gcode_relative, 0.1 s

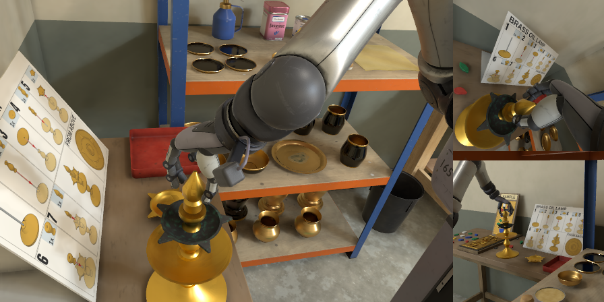R 534 37 249, 1 0 -100, 75 -66 1, 35, tips 13 15 105, 20 63 106, 5 63 106, -8 34 55. Base. Camera 549 392 578, -12 -79 -60, -99 7 10

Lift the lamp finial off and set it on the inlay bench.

G91 G1 X0.0 Y0.0 Z0.0 A0.0 B0.0 C-2.5 S28.7
M100 (index) 0.0 -1.5 0.0
M100 (middle) 0.0 -2.0 0.0
